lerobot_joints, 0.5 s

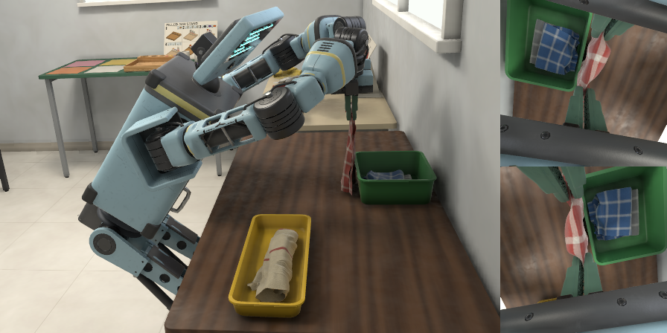R joints 144 20 -77 73 106 -105 -32, 569 -92 242, 2 14 -99, 100 0 2, 4. L joints 154 5 -92 58 117 -98 -34, 573 -2 257, 3 -14 -99, -100 0 -3, 5. Torso joints 274. Base. Camera 479 -1534 645, -13 93 -35, 99 12 -6
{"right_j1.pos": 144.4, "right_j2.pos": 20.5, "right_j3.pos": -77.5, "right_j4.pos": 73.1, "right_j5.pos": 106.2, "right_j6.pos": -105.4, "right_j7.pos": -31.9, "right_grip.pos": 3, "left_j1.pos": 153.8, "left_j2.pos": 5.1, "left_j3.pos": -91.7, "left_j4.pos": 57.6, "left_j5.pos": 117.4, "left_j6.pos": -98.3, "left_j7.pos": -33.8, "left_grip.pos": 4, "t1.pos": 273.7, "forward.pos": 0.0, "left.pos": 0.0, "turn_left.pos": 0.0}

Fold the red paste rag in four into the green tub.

{"right_j1.pos": 143.7, "right_j2.pos": 16.5, "right_j3.pos": -80.9, "right_j4.pos": 62.4, "right_j5.pos": 99.3, "right_j6.pos": -99.3, "right_j7.pos": -40.5, "right_grip.pos": 1, "left_j1.pos": 150.5, "left_j2.pos": -0.8, "left_j3.pos": -93.3, "left_j4.pos": 43.1, "left_j5.pos": 110.0, "left_j6.pos": -94.8, "left_j7.pos": -43.6, "left_grip.pos": 4, "t1.pos": 273.6, "forward.pos": -0.1, "left.pos": 0.0, "turn_left.pos": 0.0}
